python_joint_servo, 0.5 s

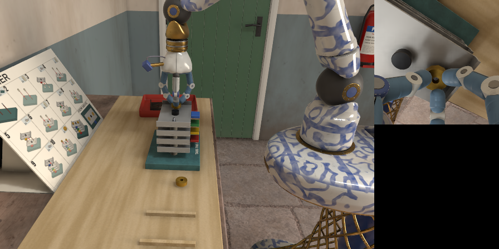R joints -11 19 -21 102 8 59 75, 497 -47 160, 1 0 -100, 4 -100 0, 15, tips 0 -15 144, 14 8 145, -14 9 144. Torso joints 526. Base. Camera 440 759 487, 3 -89 -45, -100 -4 2
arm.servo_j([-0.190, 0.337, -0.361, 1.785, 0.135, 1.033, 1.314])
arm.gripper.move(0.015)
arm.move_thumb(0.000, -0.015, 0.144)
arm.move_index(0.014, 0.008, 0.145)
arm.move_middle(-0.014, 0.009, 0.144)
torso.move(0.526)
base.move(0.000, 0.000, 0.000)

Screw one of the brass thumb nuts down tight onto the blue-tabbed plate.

arm.servo_j([-0.391, 0.386, -0.619, 1.781, 0.253, 1.052, 2.410])
arm.gripper.move(0.001)
arm.move_thumb(0.000, -0.001, 0.136)
arm.move_index(-0.007, -0.004, 0.131)
arm.move_middle(0.007, -0.004, 0.131)
